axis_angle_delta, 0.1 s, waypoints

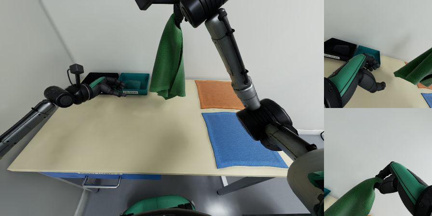R 573 -127 1251, 71 -9 -70, 70 -9 71, 0, tips 14 38 125, 22 52 126, 6 51 126, -13 48 122, -27 49 109. L 560 103 997, 14 -82 -55, -99 -15 -3, 50, tips 15 -14 125, 21 -79 125, 4 -79 125, -12 -80 121, -27 -82 110. Base. Head -8 42. Camera 122 -11 1329, 67 -10 -73, -14 -99 1

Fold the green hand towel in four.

right position: 0.0 0.0 0.8; rotation: -0.40 -0.91 0.01 0.5; thumb: 0.7 4.2 -2.5; index: -0.4 -2.8 -1.4; middle: -0.1 -1.4 -0.8; ring: 0.0 0.0 0.0; little: 0.0 0.0 0.0
left position: -1.8 -1.8 0.5; rotation: -0.97 -0.12 0.19 7.9; gripper: 5.0; thumb: 0.0 0.0 0.0; index: 0.0 0.1 0.0; middle: 0.0 0.0 0.0; ring: 0.0 0.0 0.0; little: 0.0 -0.1 0.0
base: 0.0 0.0 0.0
